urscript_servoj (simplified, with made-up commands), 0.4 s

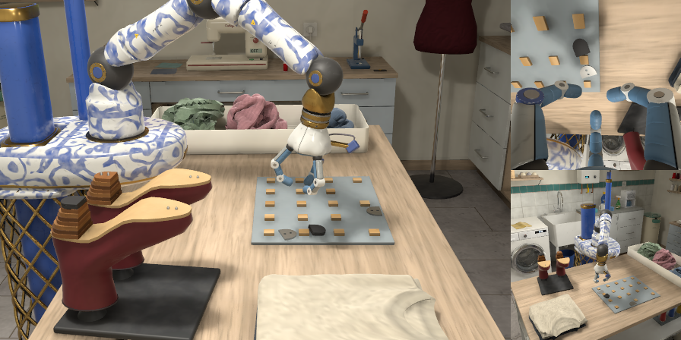R joints 22 52 -13 71 8 68 88, 519 -268 138, -18 6 -98, -54 -84 5, 39, tips 0 -31 136, 22 13 131, -22 13 131. Torso joints 591. Base. Camera 463 -1462 637, -3 93 -36, 100 3 -2
servoj([0.3834, 0.9158, -0.2234, 1.2431, 0.1417, 1.1869, 1.5435])
rq_move(186)
set_thumb([0.000, -0.031, 0.136])
set_index([0.022, 0.013, 0.131])
set_middle([-0.022, 0.013, 0.131])
set_torso([0.591])
set_base([0.000, 0.000, 0.0000])

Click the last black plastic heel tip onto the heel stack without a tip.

servoj([0.3498, 1.1627, -0.1636, 0.9991, 0.1348, 1.2107, 1.4683])
rq_move(211)
set_thumb([0.000, -0.023, 0.131])
set_index([0.013, 0.008, 0.126])
set_middle([-0.013, 0.007, 0.126])
